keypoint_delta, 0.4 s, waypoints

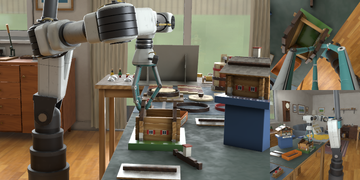R 35 299 1471, 1 100 -2, -100 1 8, 26, tips 0 -7 199, 22 14 199, -22 14 199. Base. Camera 425, 0 16 99, 100 -1 0

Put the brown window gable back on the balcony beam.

R500500500541500497459501503t500484499i522513500m478513500 B500500500
